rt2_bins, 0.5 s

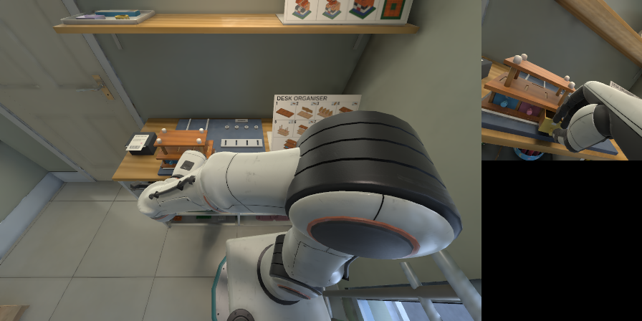R 451 290 97, 43 -3 -90, 83 -38 40, 9, tips 21 52 177, 34 82 178, 9 81 178, -14 60 86, -31 56 77. Base. Camera 17 148 655, 64 -8 -77, -12 -99 0

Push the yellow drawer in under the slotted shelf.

0 114 131 96 171 110 43 238 128 128 128 128 128 128 128 128 128 128 127 132 129 127 133 128 128 128
